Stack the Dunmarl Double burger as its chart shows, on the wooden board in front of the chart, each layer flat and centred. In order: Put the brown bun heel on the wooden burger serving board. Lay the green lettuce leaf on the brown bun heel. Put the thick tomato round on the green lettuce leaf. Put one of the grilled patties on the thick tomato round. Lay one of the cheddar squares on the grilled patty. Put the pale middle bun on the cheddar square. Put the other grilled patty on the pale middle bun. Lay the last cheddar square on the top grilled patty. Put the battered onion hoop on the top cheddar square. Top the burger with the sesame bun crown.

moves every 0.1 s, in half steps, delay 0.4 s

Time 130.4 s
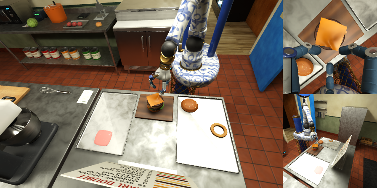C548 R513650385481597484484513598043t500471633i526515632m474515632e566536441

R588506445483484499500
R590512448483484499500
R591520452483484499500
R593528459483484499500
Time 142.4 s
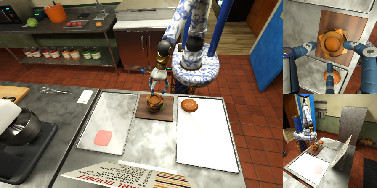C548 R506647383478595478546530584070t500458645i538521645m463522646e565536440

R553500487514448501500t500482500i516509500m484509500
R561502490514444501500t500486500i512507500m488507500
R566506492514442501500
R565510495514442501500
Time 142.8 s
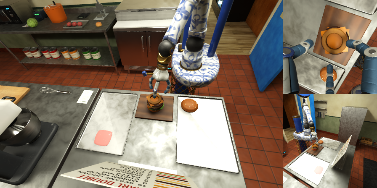C548 R511648380482596478528526593094t500444647i548528647m452527647e566536440

R565518497516442499500
R565524500516442499500
R565530506514442501500
R563532510511442501500
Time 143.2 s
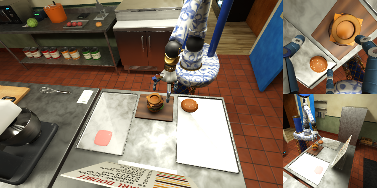C548 R524649379489598483487516598126t500428647i561536647m439535647e568536440

R558528510507442502500
R552526510501442504500
R548524505500442506500
R545522502500442506500
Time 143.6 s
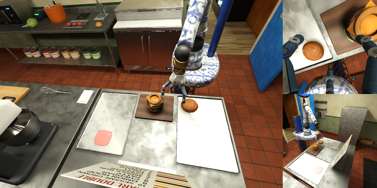C548 R538654379494599490446505584127t500428647i562536647m438536647e569536438

R545522499498440504500
R544520501498442504500
R538518500498450504500
R533516500498458504500
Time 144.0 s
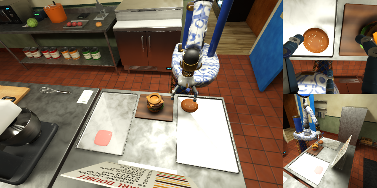C548 R549660381495599490416501554127t500428647i562536647m438536647e570536437

R524510500497468503500
R516506499499480501500
R507504499500490500500
hold
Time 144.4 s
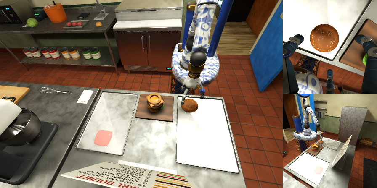C548 R558664381496599488401498516127t500428647i562536647m438536647e571536436

hold
hold
R497514497504502499500
R496532493509502498500
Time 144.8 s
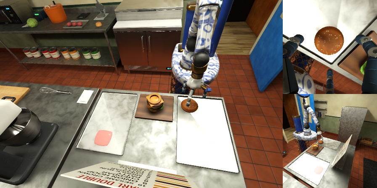C548 R561665381497599486400497502127t500428647i562536647m438536647e571536435

R493546490511502498500
R495552491514502498500e475528431
R496554496511500498500
R497552497507500499500
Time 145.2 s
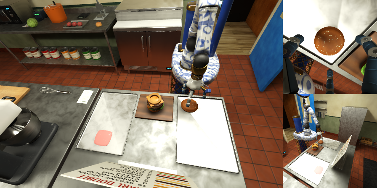C548 R560669380498599490400498503127t500428647i562536647m438536647e570538430

R499542499504500499500
R501532499504500499500
R500522500
R500514500
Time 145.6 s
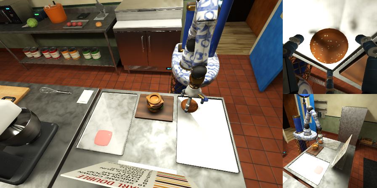C548 R559680379499600498400499504127t500428647i562536647m438536647e565544416

hold
Rt500507500i496498500m505497500
Rt500512500i491495500m510495500
Rt500513500i490494500m511494500
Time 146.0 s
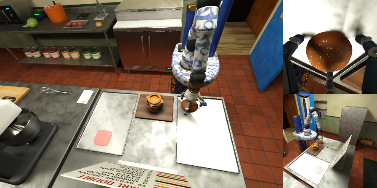C548 R559684379499600501400499504128t500428647i562536647m438536647e565547411

R499508501t500512501i489493501m512493501
Ri489494500m512493501
Rt500507500i494497500m507496501
Rt500508500i494497500m507496501
Rt500508500i495497501m507496501
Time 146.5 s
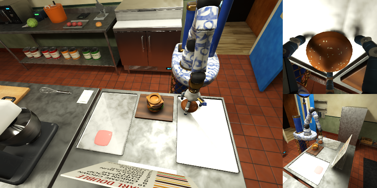C548 R559684379499600500400499504117t500434646i557533646m441534645e564547411

Rt500503501
Rm507496501
Rt500503501
Rt500503500m506497501
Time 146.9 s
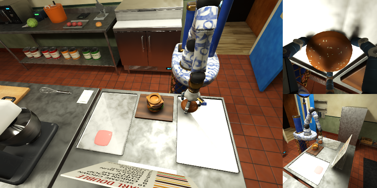C548 R559684379499600500400499504108t500439646i552530646m444532645e564547411

Rt500504500m506497501
Ri499499500
Rt500504500
Rt500501500i497498500m505497501
R500508500i496498501
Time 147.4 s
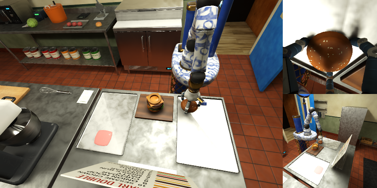C548 R559684379499600500400499504104t500441646i552530646m447531645e564547411

R500504500
R500496500
R501488501
R501474501
R500464500t500501500
R500460500
R500460500t500502500
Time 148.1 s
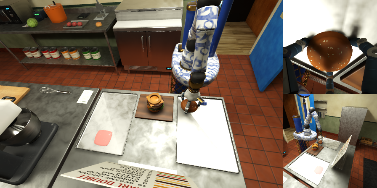C548 R559684379499600500400499504100t500441646i549528647m450529646e565546413

R500470500i498499500m502499500
R500486500
Rm503499500
Rt500502500i498499500
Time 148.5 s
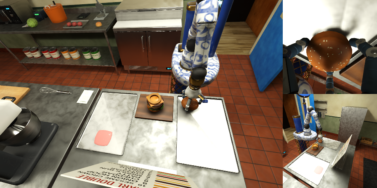C548 R559676379499600500400499504099t500441646i549528647m450528646e566542420

hold
R497496500500502500500m502499500
R494486500500508500500i498499500
R492476500500514500500
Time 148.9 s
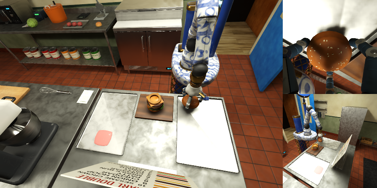C548 R559673379499600500400499504097t500442646i548528647m452528646e567541422

R490468501500518500500
R486460499500524500500t500502500i498499500m502498500
R483450502500528500500
R480444502501532499500
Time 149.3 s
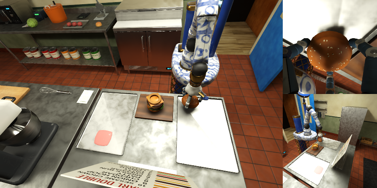C548 R558671379499600500400499509095t500443646i548527647m452528646e567540424

R476440500501536499500i498499500
R467444500500536500500
R456454502500536500500m502499500
R445468502501536501500i498499500
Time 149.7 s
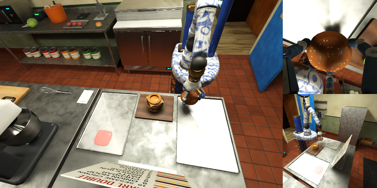C548 R555660379500600500404500529094t500444646i547527647m453527646e569537432

R436484501501536501500
R433494501500536500500
R432500502500536500500
R432500502500536500500
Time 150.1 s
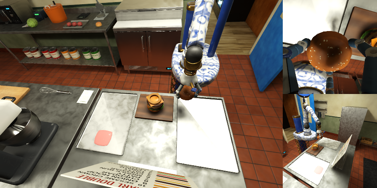C548 R546650379500600500416500554093t500444646i547527647m453527646e570536438

R432500502500538500500
R432500502500538503500
R435500503500536503500
R435500503500536500500
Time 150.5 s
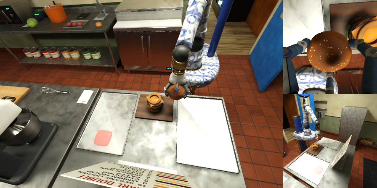C548 R532650380500600500433500574093t500444646i546527647m453527646e566537435

R433500501500536500500
R436506501499530501500
R443516503499520501500
R457526504500512500500
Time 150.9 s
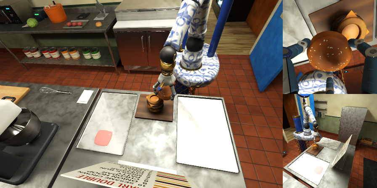C548 R517650381500600500456500590093t500444646i546527647m453527646e561539430

R474536502501506501500e473514482
R489534499
R497524500
R500512500
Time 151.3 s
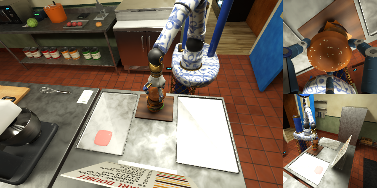C548 R505653381500600500472500596093t500444646i546527647m453527646e555543425

hold
hold
hold
hold
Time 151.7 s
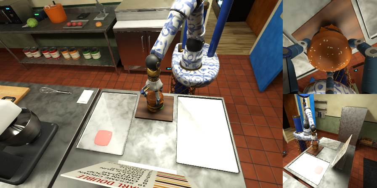C548 R504658381499600501473499596093t500444646i546527647m453527646e552544423

hold
R501498499
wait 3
Rt500500501i501500500m500500501
Rt500496501i505503500m496503501
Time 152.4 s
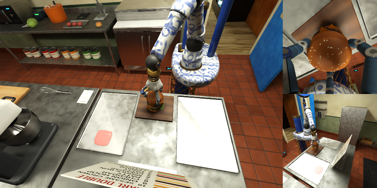C548 R504658381499600500473499596093t500444646i546527647m453527646e552544423

Rt500491500i510506500m491506500
Rt500490500i510506500m490506500
hold
hold
hold
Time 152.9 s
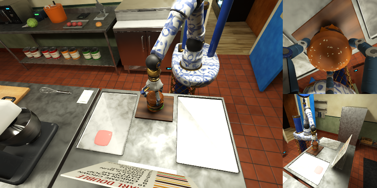C548 R504658381499600500473499596102t500440647i551529647m449529647e552544423

hold
hold
hold
R500496500t500498500i502501500m499501500
R500486500
